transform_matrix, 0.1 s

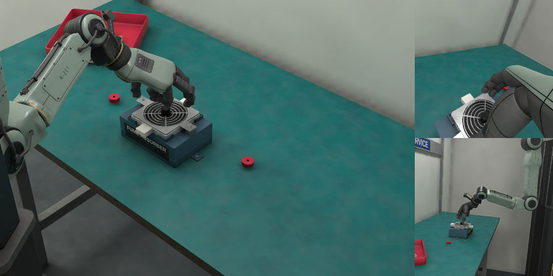R 485 -176 122, 35 -1 -93, 1 -100 2, 102, tips 19 -5 149, 31 114 150, 8 118 150, -13 48 79. Base. Camera -693 -530 992, 76 16 -63, 21 -98 1
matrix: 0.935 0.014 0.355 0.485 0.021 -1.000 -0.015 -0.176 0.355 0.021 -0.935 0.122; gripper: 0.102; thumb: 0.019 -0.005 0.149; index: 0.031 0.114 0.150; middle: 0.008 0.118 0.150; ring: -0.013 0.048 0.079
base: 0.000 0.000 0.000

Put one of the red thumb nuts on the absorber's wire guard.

matrix: 0.924 0.238 0.299 0.491 0.232 -0.971 0.056 -0.168 0.304 0.018 -0.953 0.125; gripper: 0.084; thumb: 0.019 0.005 0.149; index: 0.031 0.103 0.150; middle: 0.008 0.107 0.150
